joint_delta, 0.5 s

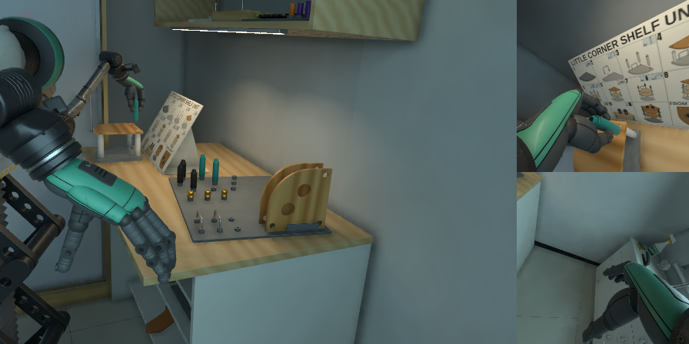R joints -4 54 42 103 64 -87 -12, 401 -548 1035, 0 0 -100, 100 0 0, 96, tips 15 -12 123, 21 106 124, 4 106 125, -13 107 122, -28 104 102. L joints 2 34 67 107 19 -95 1, 242 705 1019, 2 5 -100, -55 -83 -5, 15, tips 16 -31 124, 24 -61 125, 6 -60 125, -10 -43 56, -22 -42 51. Torso joints 301. Base. Camera 494 -1023 1303, 14 95 -29, 99 -12 8

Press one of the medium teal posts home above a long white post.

R500500500501500500500500 L500512512446498542479486t499493498i499503499m500504498r500500501l501500500
